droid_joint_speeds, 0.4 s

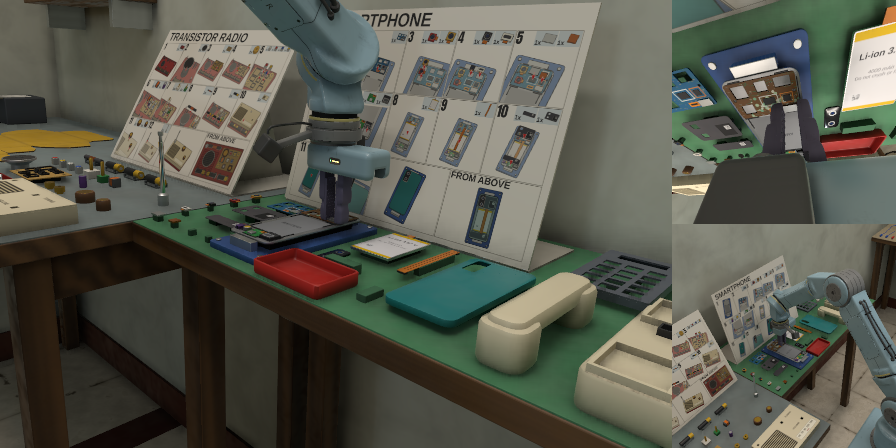R joints 16 39 7 89 -23 62 -22, 614 -107 35, 0 0 -100, -1 -100 0, 14. Torso joints 388. Camera 104 -597 222, 70 66 -28, 69 -72 4

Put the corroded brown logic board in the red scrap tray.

[0.10, -0.15, 0.01, 0.17, 0.02, -0.03, -0.08, 0.94, 0.000]
